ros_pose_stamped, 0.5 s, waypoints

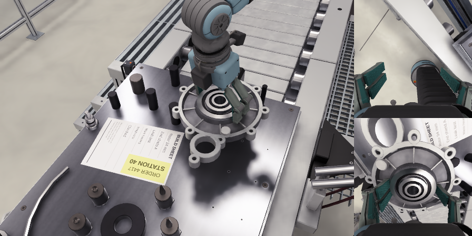R 286 -466 1003, -16 -7 -98, 47 -88 -1, 99. L 552 211 954, 0 0 -100, 0 -100 0, 120. Camera 478 -60 1480, -14 -63 -76, -95 31 -8
right_pose: {position: {x: 0.2865, y: -0.4660, z: 1.0030}, orientation: {x: 0.967, y: 0.241, z: -0.087, w: 0.017}}
right_gripper: {position: 0.0985}
left_pose: {position: {x: 0.5521, y: 0.2114, z: 0.9537}, orientation: {x: -1.000, y: 0.000, z: 0.001, w: 0.001}}
left_gripper: {position: 0.1200}

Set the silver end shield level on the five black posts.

right_pose: {position: {x: 0.3262, y: -0.5466, z: 1.0183}, orientation: {x: 0.967, y: 0.240, z: -0.087, w: 0.018}}
right_gripper: {position: 0.0888}
left_pose: {position: {x: 0.5519, y: 0.2118, z: 0.9536}, orientation: {x: -1.000, y: 0.000, z: 0.000, w: 0.000}}
